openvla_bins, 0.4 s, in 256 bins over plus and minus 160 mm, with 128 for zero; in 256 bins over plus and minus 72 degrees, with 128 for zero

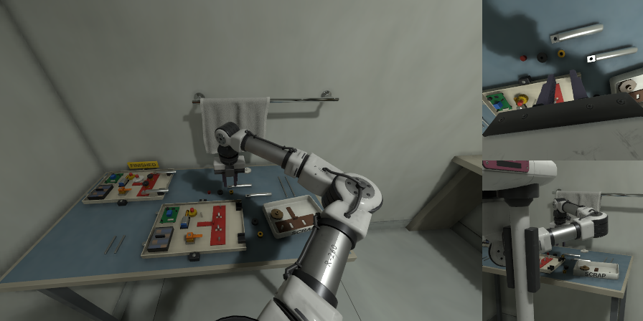R -44 91 651, -1 78 62, 100 -5 8, 29. Base. Camera 520, 0 -83 -56

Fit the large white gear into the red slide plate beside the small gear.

156 90 184 134 127 128 66 128 128 128
